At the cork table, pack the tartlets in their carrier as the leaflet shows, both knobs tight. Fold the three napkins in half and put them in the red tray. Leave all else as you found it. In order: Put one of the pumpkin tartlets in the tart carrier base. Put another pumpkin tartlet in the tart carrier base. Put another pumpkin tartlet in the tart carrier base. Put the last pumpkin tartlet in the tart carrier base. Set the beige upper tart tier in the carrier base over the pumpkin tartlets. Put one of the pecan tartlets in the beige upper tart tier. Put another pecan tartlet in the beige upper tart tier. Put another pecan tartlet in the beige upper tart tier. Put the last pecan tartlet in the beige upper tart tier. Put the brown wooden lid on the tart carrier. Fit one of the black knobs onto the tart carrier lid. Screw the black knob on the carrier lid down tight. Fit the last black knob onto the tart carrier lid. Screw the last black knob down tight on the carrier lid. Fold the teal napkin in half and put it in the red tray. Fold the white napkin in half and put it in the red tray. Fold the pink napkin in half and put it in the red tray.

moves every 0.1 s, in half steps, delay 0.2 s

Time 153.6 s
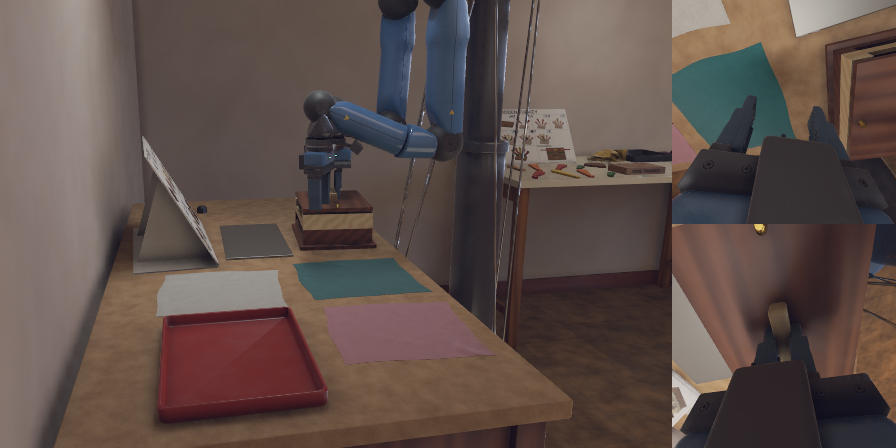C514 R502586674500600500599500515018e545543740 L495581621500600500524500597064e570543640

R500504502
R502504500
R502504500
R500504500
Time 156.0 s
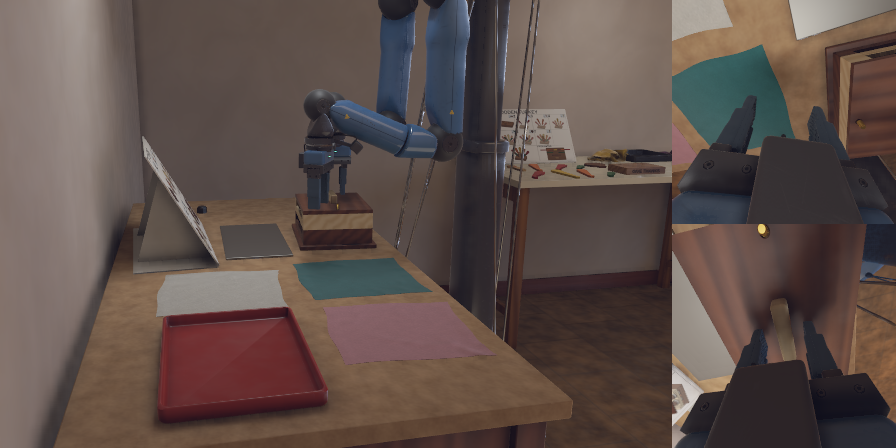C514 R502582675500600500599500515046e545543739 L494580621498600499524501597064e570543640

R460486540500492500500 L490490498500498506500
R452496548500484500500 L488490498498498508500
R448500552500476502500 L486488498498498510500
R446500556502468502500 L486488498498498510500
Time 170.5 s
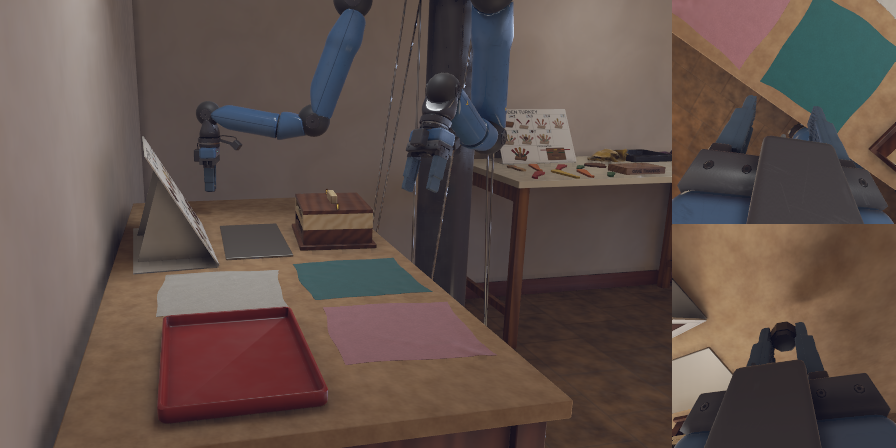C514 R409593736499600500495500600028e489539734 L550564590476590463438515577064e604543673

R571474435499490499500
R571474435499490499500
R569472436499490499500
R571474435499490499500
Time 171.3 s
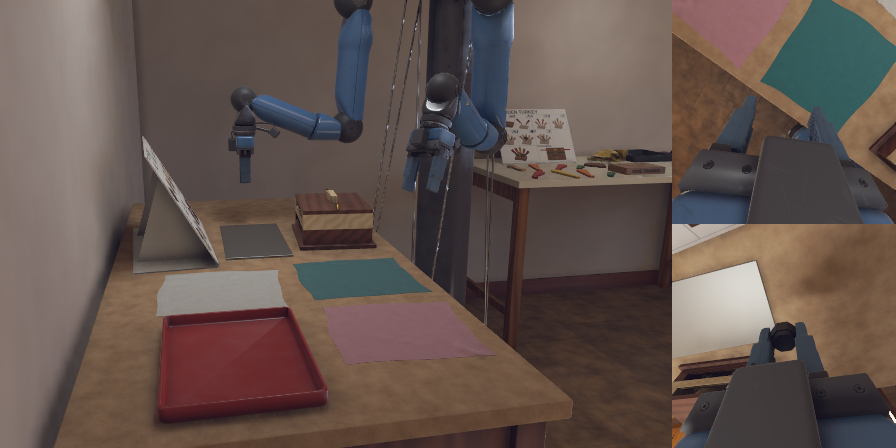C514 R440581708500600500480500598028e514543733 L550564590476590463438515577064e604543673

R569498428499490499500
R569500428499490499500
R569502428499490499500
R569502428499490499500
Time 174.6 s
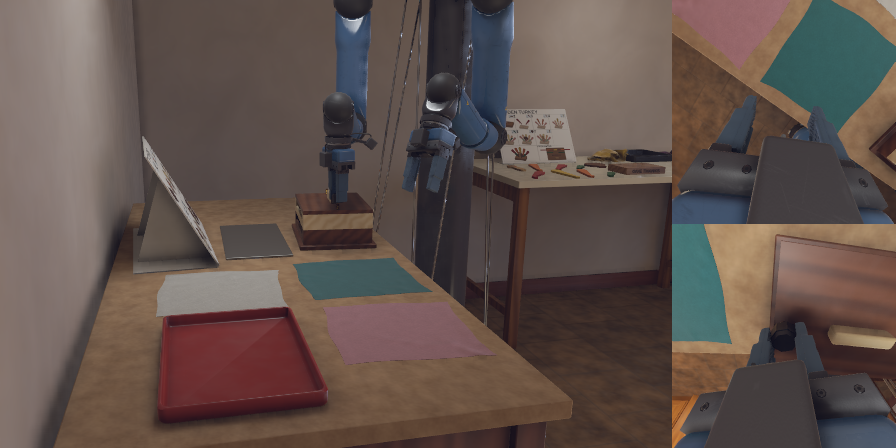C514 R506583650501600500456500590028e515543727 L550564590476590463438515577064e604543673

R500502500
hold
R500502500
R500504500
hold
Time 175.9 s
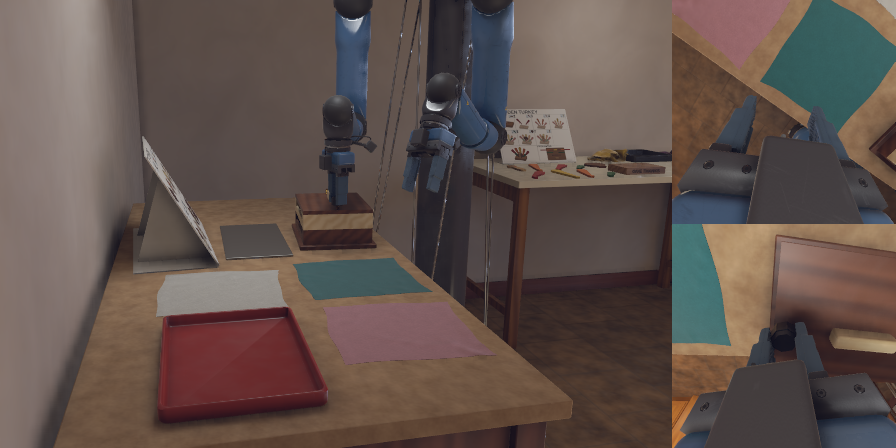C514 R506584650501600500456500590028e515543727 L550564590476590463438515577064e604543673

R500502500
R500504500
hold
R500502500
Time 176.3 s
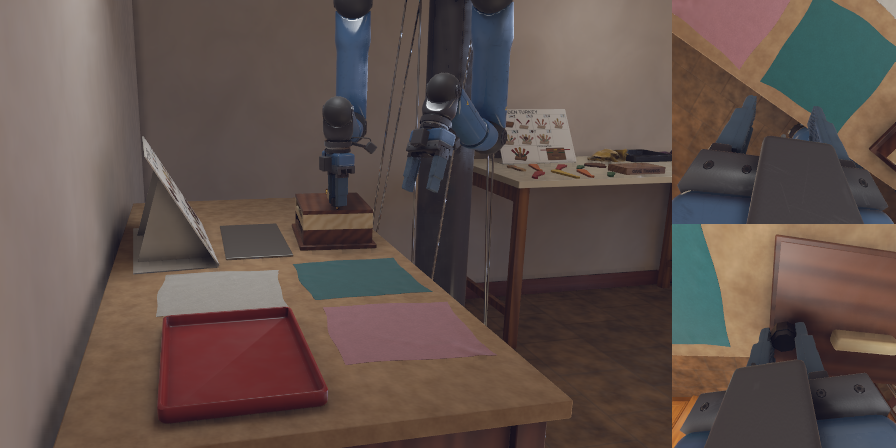C514 R506585650501600500456500590028e515543727 L550564590476590463438515577064e604543673

R500502500
R500504500
hold
R500502500
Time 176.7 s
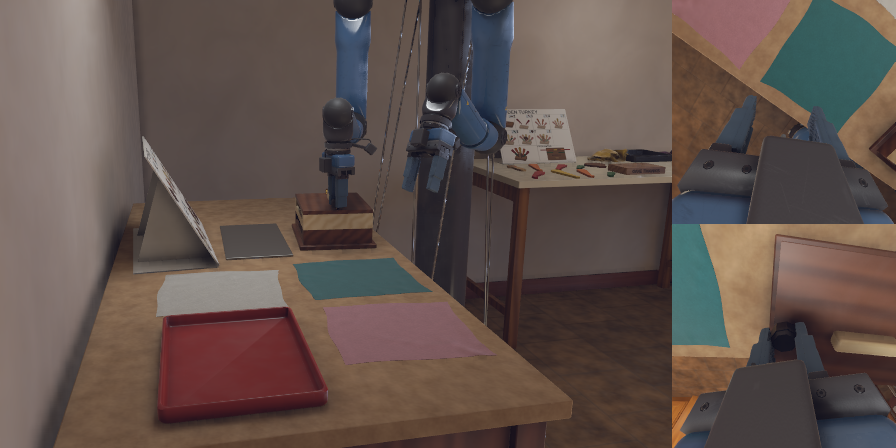C514 R506586650501600500456500590028e515543728 L550564590476590463438515577064e604543673

R500502500
R500504500
R500500500
hold
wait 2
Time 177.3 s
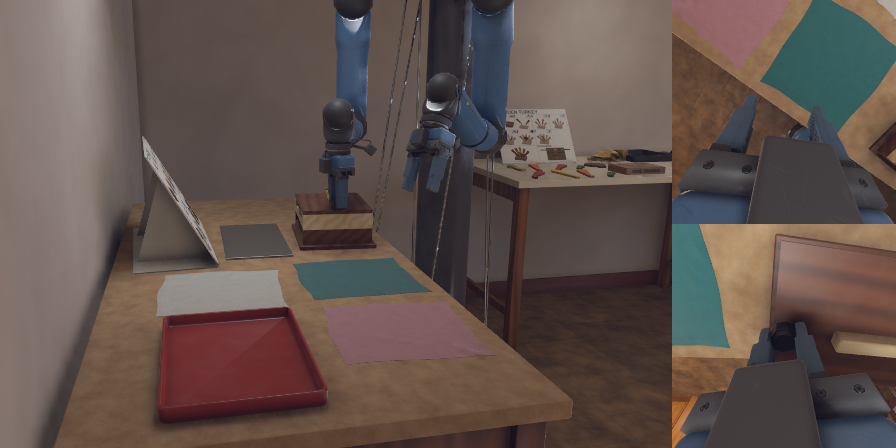C514 R506586650501600500456500590028e515543728 L550564590476590463438515577064e604543673

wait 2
R500500500500504500500
R500500500500530500500
R500502500500562500500
R500504500500576500500
R500504500500578500500
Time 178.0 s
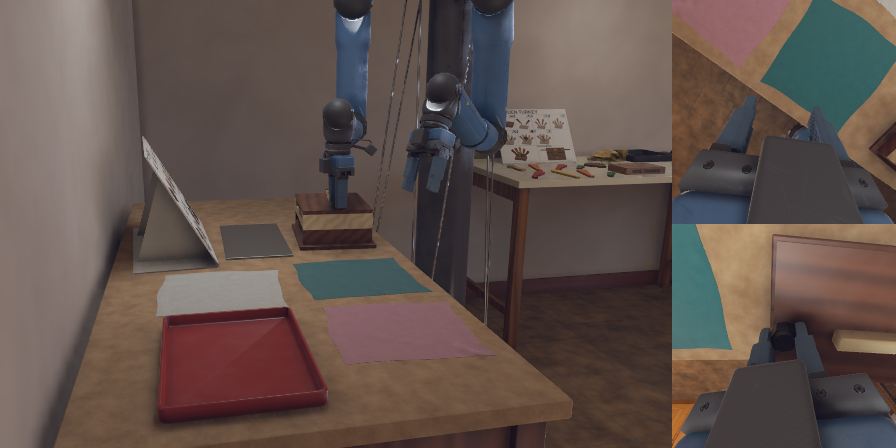C514 R506586650501600500464500593028e515543728 L550564590476590463438515577064e604543673

R500504500500580500500
R500504500500580500500
R500504500500580500500
R499502501500580500500
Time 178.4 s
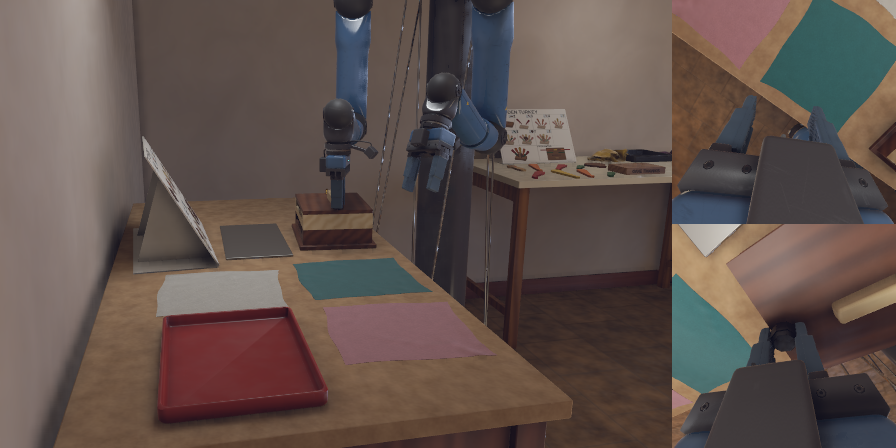C514 R506586650500600499522500597028e515543728 L550564590476590463438515577064e604543673

R499502501500578500500
R500504503500578500500
R500502503500580500500
R500502503500576500500
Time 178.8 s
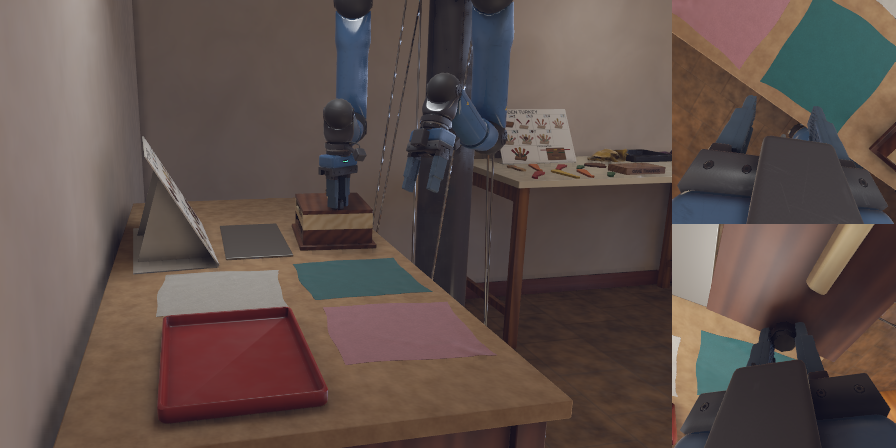C514 R506586649500600499573500568028e515543728 L550564590476590463438515577064e604543673

R501502501500548500500
R501502501500518500500
hold
hold
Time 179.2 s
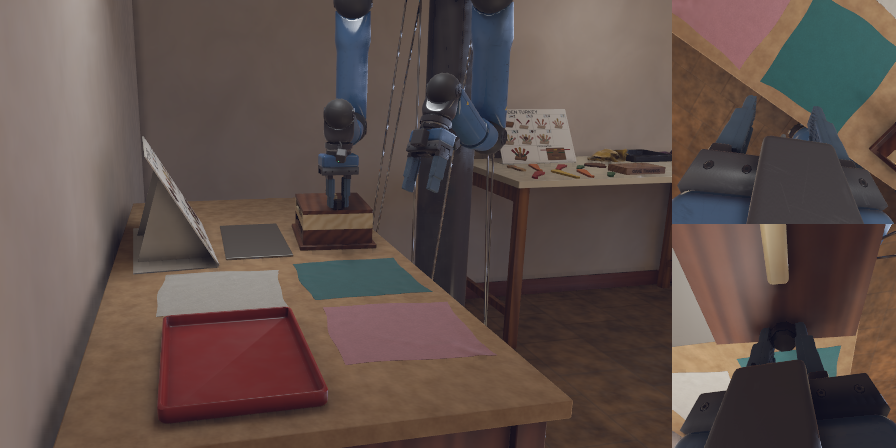C514 R506586649499600499597501524028e515543728 L550564590476590463438515577064e604543673

R500500500
R501500501
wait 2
R500498503
hold
R501496501
hold
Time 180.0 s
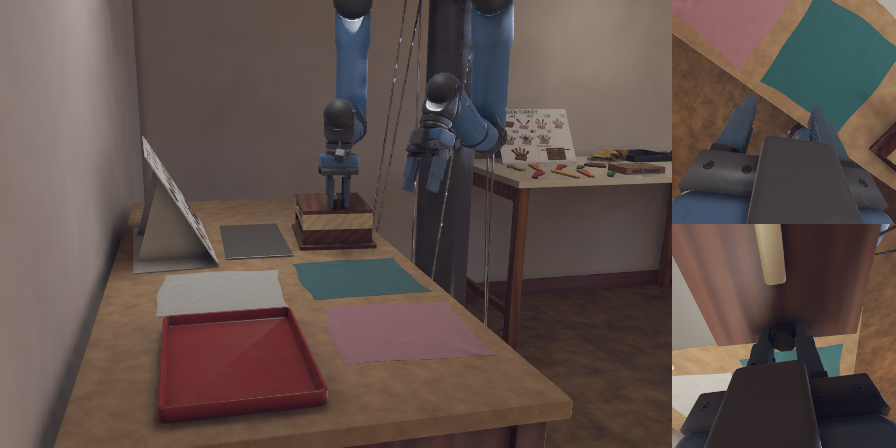C514 R506586649499600499598501522028e515543728 L550564590476590463438515577064e604543673

R501494501
hold
hold
R501498501
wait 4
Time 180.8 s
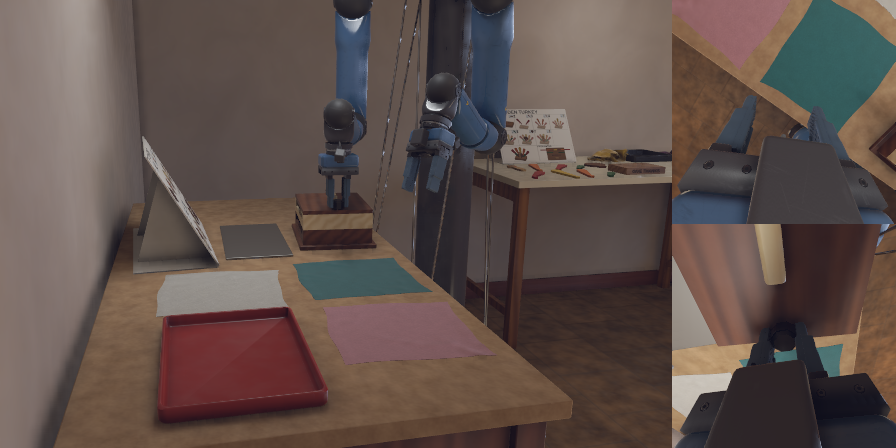C514 R506586649500600499597501522028e515543728 L550564590476590463438515577064e604543673

hold
R500498503500500500504
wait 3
R501498501
hold
hold
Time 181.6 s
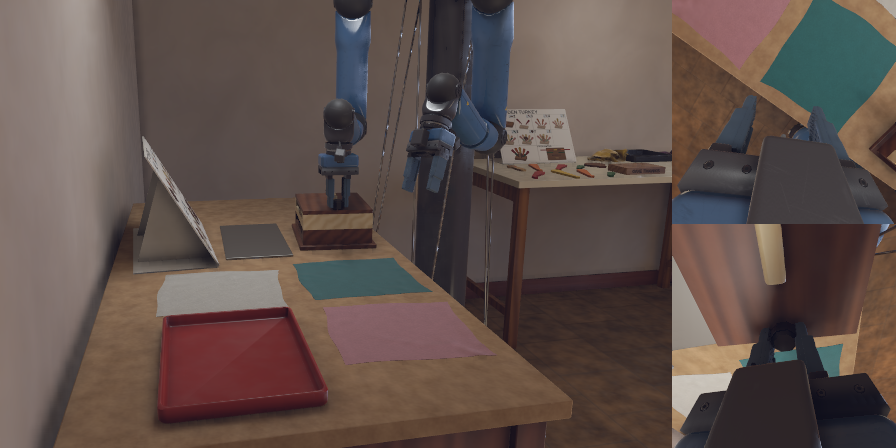C514 R506586649500600499597501522028e515543728 L550564590476590463438515577064e604543673

hold
hold
R501500501500500500516
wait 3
R500498500
hold
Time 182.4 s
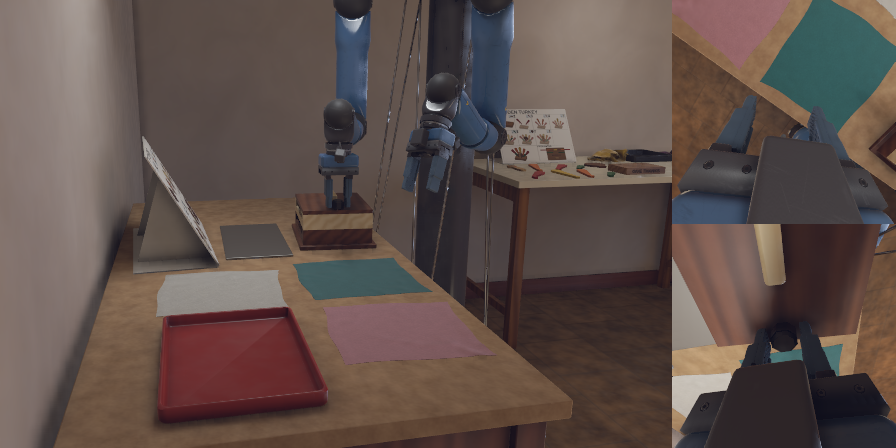C514 R506587650500600499597501522044e515543728 L550564590476590463438515577064e604543673

hold
hold
R500500500500476500500
R499500499500432500500
R499500499500402500500
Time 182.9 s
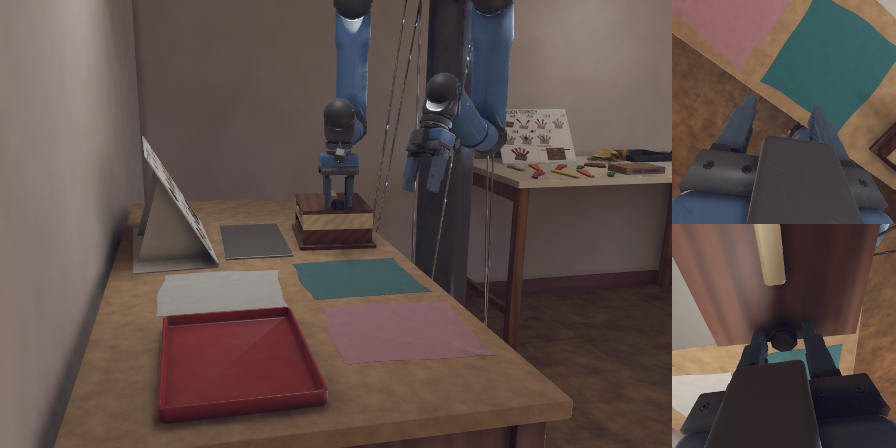C514 R506586650500600499597501525044e515543728 L550564590476590463438515577064e604543673

R500500500500394500500
R501500501499394501500
R501500501499392501500
R500498500501392501500
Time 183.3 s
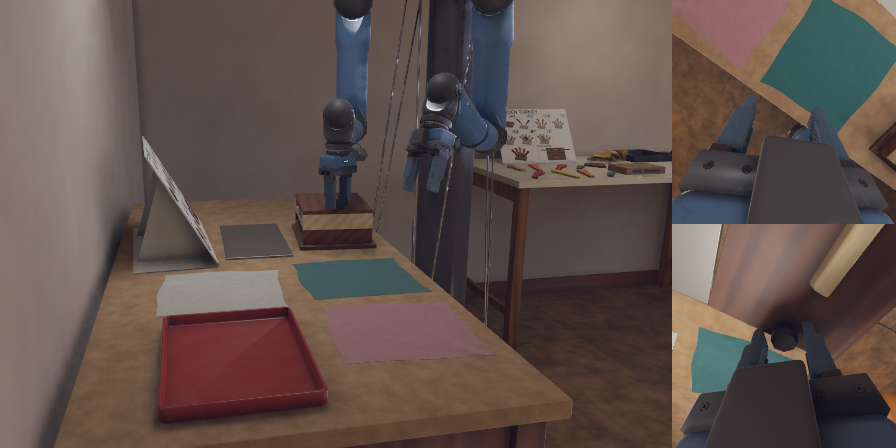C514 R506587649500600499557501582044e515543728 L550564590476590463438515577064e604543673

R500498500501392501500
R500500500500394500500
R500500500500394500500
R500500500500392500500
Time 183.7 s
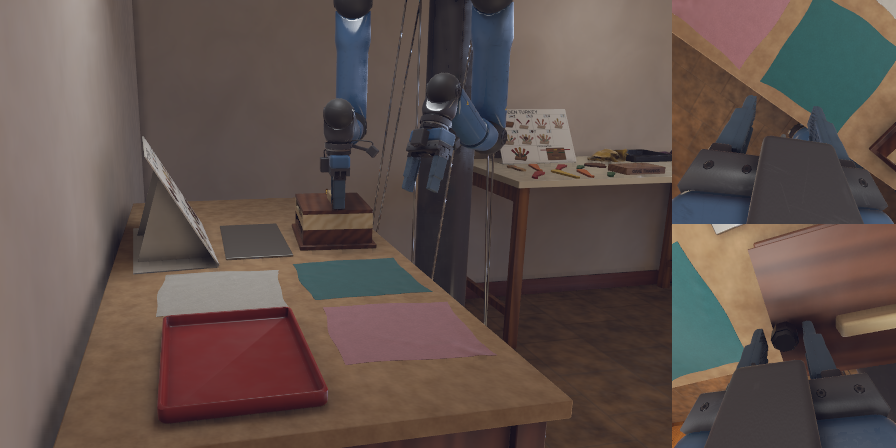C514 R506586649500600499479501598044e515543728 L550564590476590463438515577064e604543673

R500500500500392500500
R500500500501392501500
R500498500500392503500
R500498500499394501500
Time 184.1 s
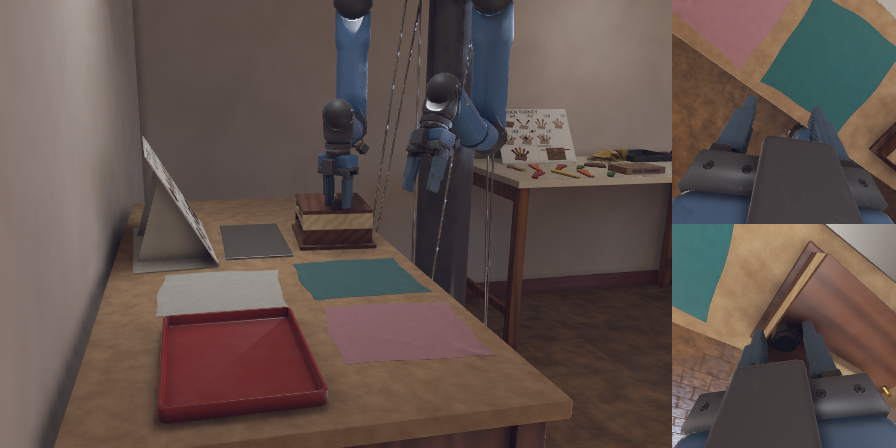C514 R506587649501600500414501552044e515543728 L550564590476590463438515577064e604543673

R500500503500402500500
R500500503500442500500
R500500500500482500500
hold
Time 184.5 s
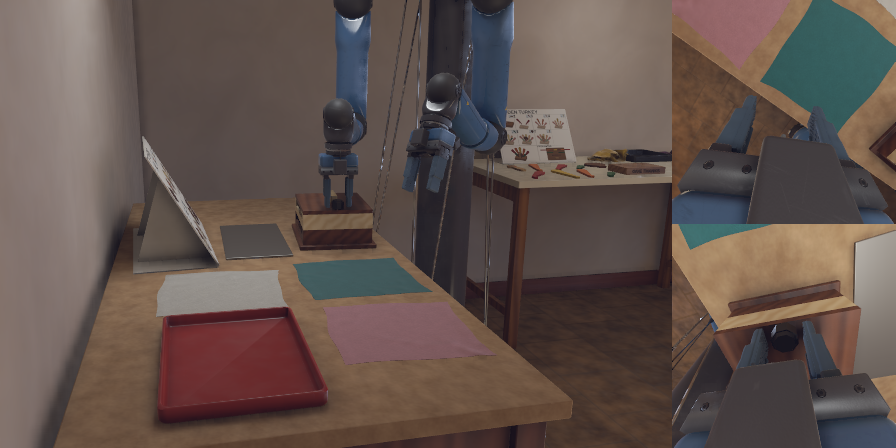C514 R506586650500600500402500481044e515543728 L550564590476590463438515577064e604543673

hold
hold
R500500500500500500493
hold
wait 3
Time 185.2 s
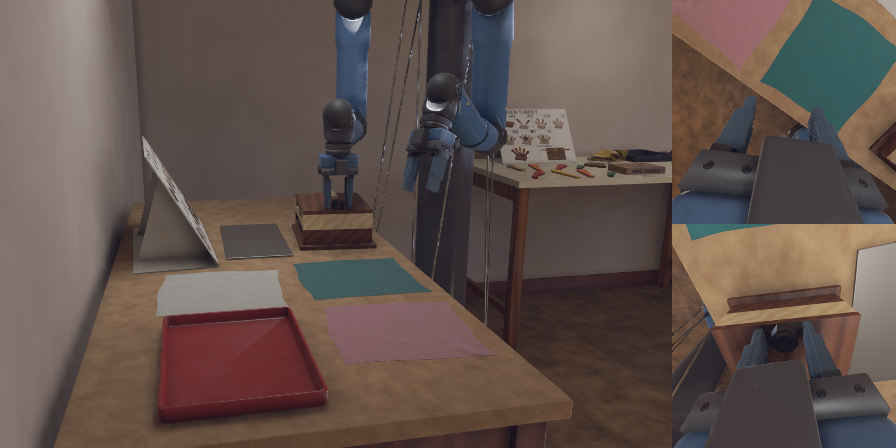C514 R506587649500600500403500478044e515543728 L550564590476590463438515577064e604543673

R500498500500500500493
hold
R500500500500500500493
hold
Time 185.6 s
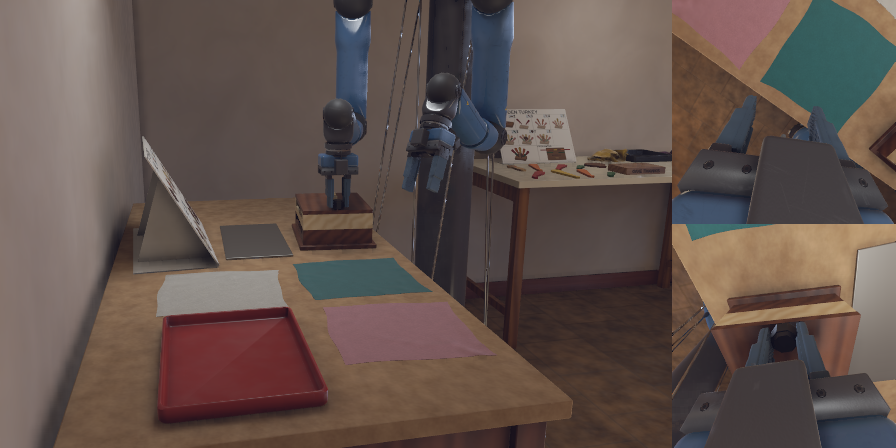C514 R506586649500600500403500478030e515543728 L550564590476590463438515577064e604543673

hold
hold
R500500500500500500493
R500500500500500500504
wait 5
R500500500500502500500
R500500500500514500500
R500500500500526500500
R500500500500530500500
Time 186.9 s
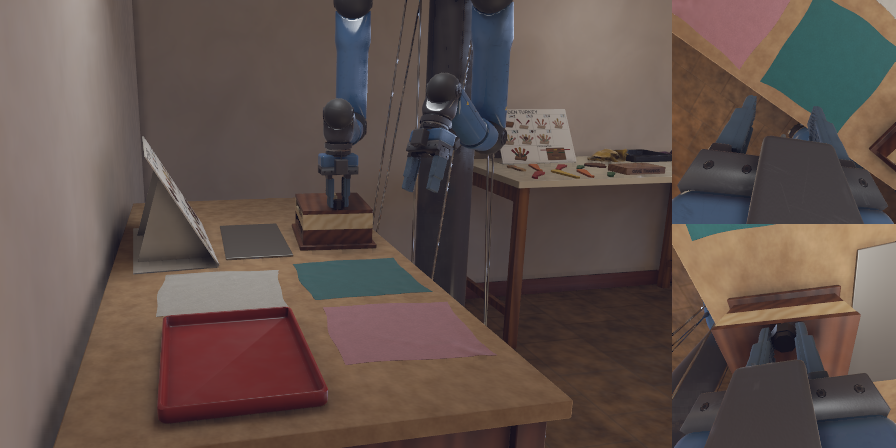C514 R506586649500600500402500478028e515543727 L550564590476590463438515577064e604543673

R500500500500530500500
R500500500500530500500
R500500500500532500500
R501500501500532500500
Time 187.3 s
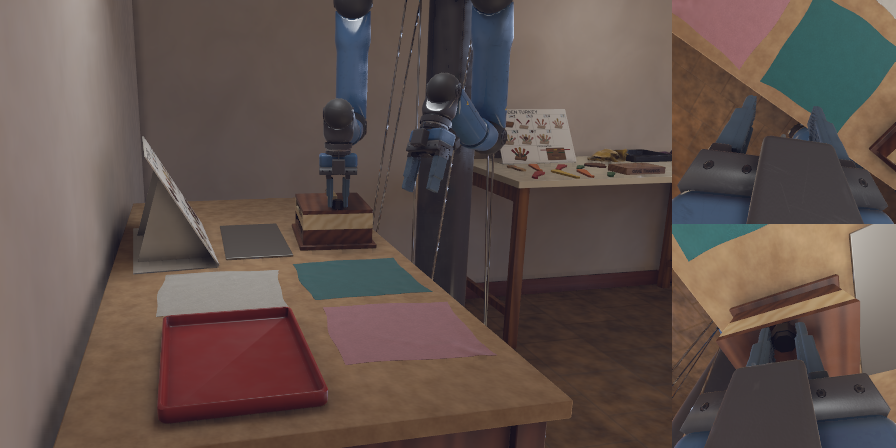C514 R506586649500600500400500499028e515543728 L550564590476590463438515577064e604543673

R501500501500530500500
R501500501501530499500
R500500500500530500500
R500500500500530500500
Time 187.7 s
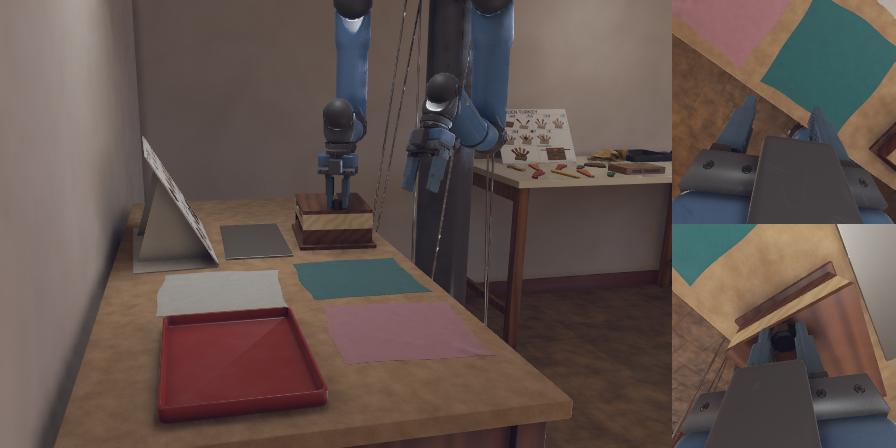C514 R506586649500600500403500523028e515543728 L550564590476590463438515577064e604543673

R500500500500530500500
R500500500500530500500
R500500500499530499500
R500500500499530499500
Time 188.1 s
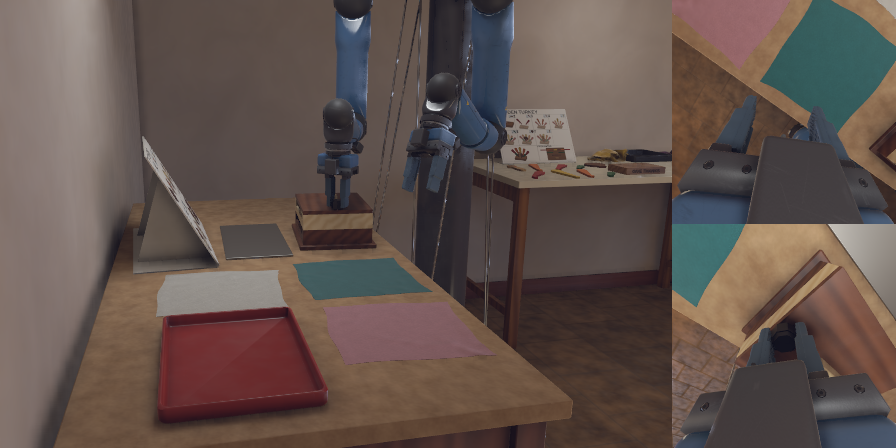C514 R506586649500600500411500545028e515543727 L550564590476590463438515577064e604543673

R500500500500530500500
R500500500500530500500
R500500500499528499500
hold
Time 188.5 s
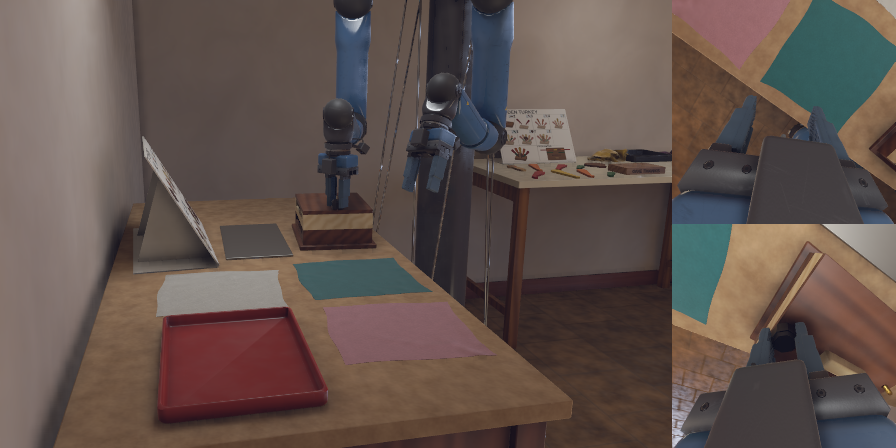C514 R506586649500600500423500564028e515543728 L550564590476590463438515577064e604543673

R500500500500504500500
hold
hold
R500500500500508500500
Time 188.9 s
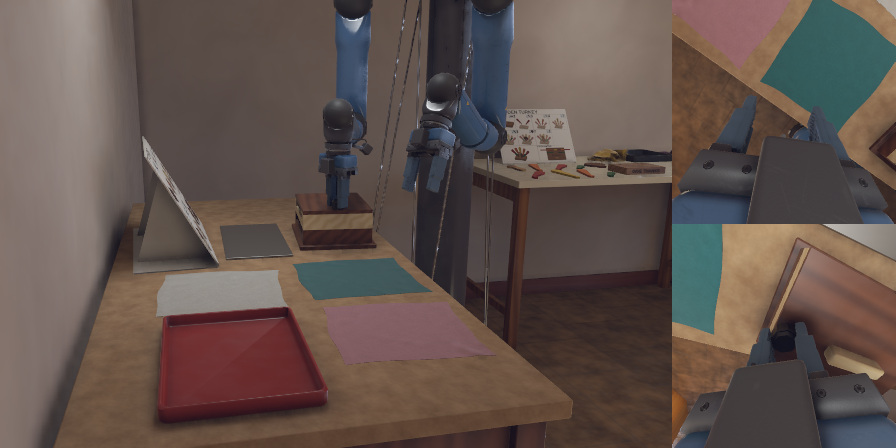C514 R506586649500600499432500573028e515543728 L550564590476590463438515577064e604543673

R500500500500534500500
R500500500499562499500
R500500500499572499500
R501500501499574499500
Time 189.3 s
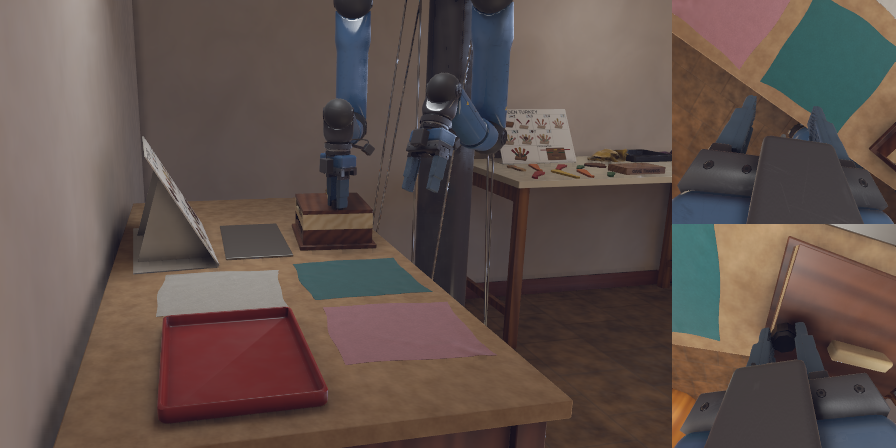C514 R506586649500600499446500584028e515543728 L550564590476590463438515577064e604543673

R501500501499576499500
R501500501500574497500
R500500500499574499500
R500500500500574500500
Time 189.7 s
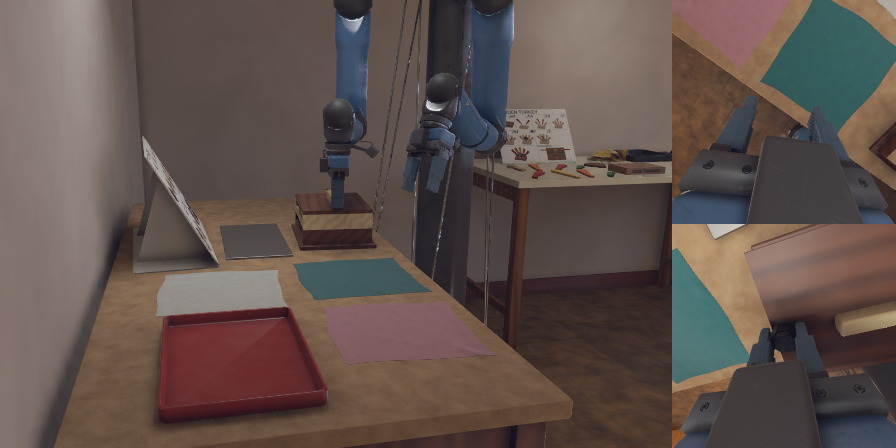C514 R506586650500600499500501600028e515543728 L550564590476590463438515577064e604543673

R500500500500574500500
R500500500499574499500
R500500500499576499500
R500500500500576500500
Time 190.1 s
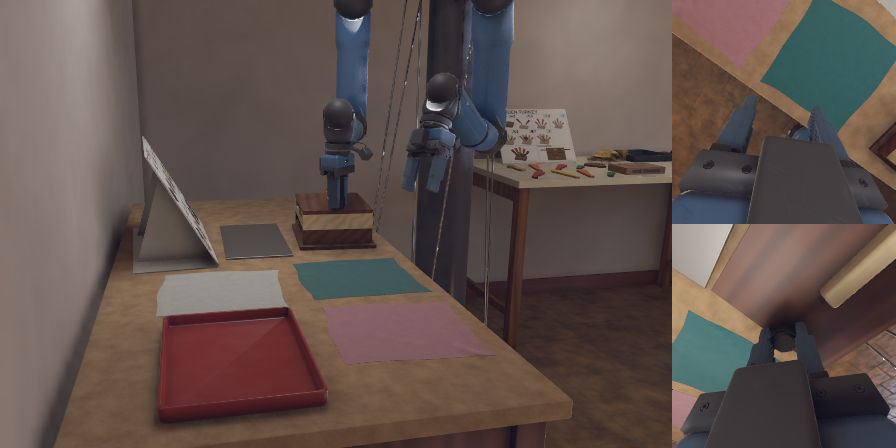C514 R506586650500600499553501585028e515543728 L550564590476590463438515577064e604543673

R500500500500574500500
R500500500500554500500
R500500500500524500500
hold
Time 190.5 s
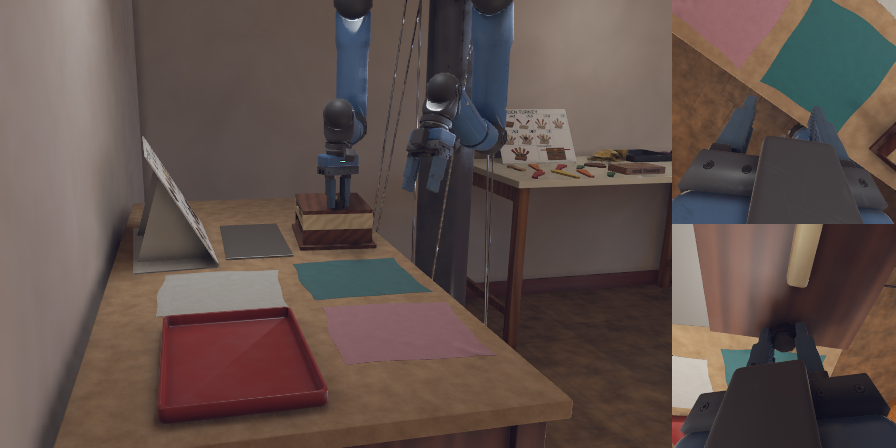C514 R506586650499600499590501544028e515543728 L550564590476590463438515577064e604543673

hold
R500500500500500500516
hold
hold
hold
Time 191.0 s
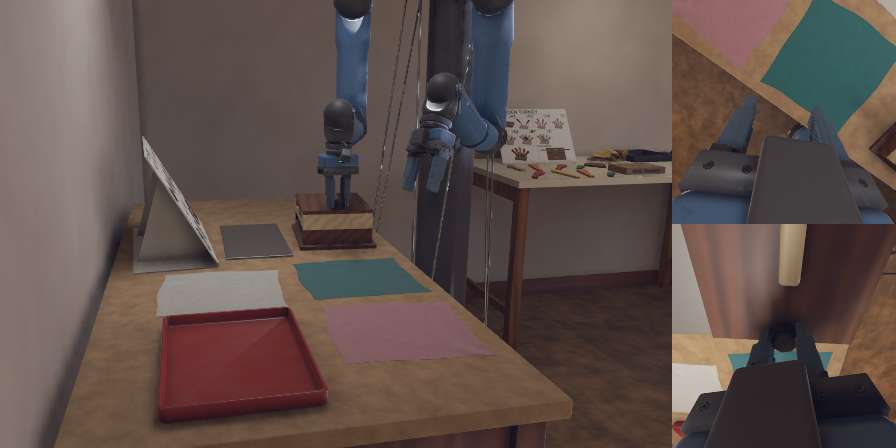C514 R506587650499600499592501539028e515543728 L550564590476590463438515577064e604543673

hold
hold
hold
R500500500500490500500
R500500500500450500500
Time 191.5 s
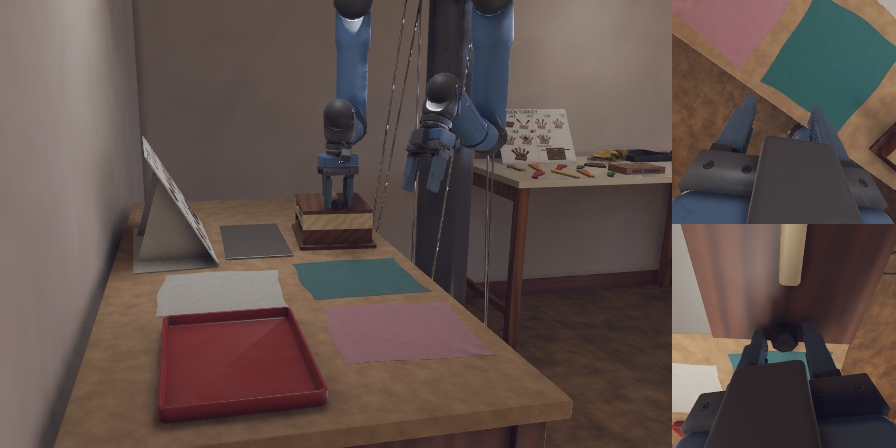C514 R506587650499600499592501539044e515543728 L550564590476590463438515577064e604543673

R500498500500412500500
R500498500500396500500
R503500500500392500500
R503500500499392501500
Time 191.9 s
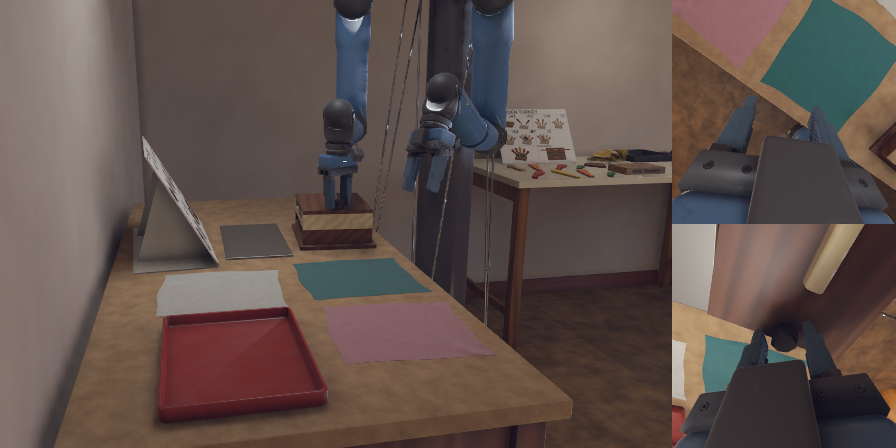C514 R506586650500600499565501576044e515543728 L550564590476590463438515577064e604543673

R500500500499394501500
R500500500501394501500
R500500500501392501500
R500498500500392500500
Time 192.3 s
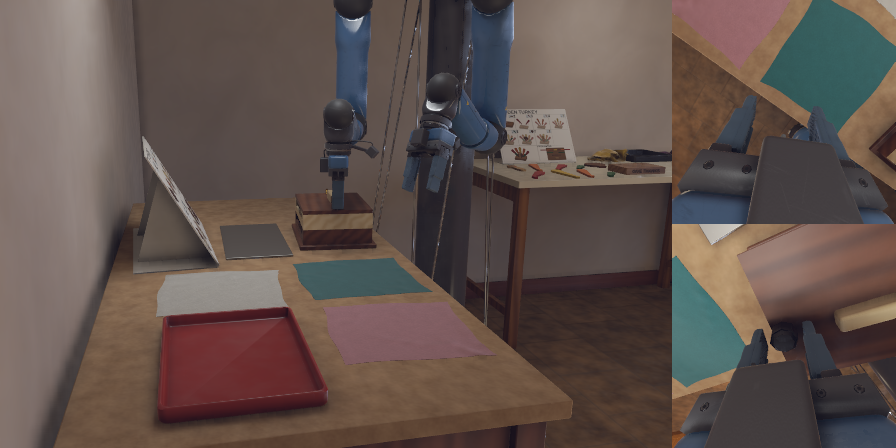C514 R506587650500600499500501600044e515543729 L550564590476590463438515577064e604543673

R500498500500392500500
R500500500500392500500
R500500500500392500500
R500500500499394501500
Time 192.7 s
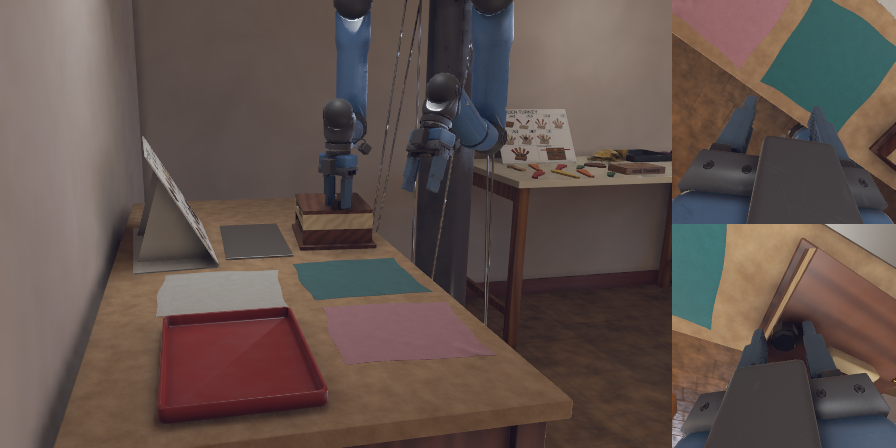C514 R506586650500600499420501560044e515543728 L550564590476590463438515577064e604543673

R500500500500392503500
R500500500501394501500
R500498500500426500500
R500500500500470500500
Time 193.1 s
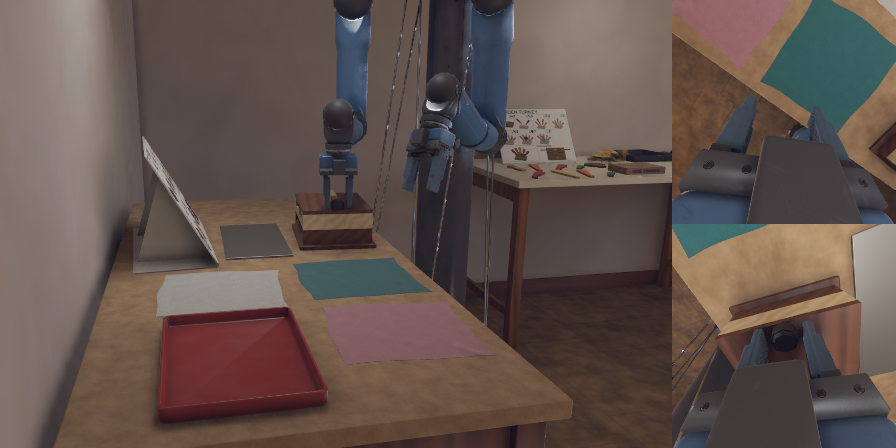C514 R506587650500600500401500483044e515543728 L550564590476590463438515577064e604543673

hold
R499500501500500500500
hold
hold
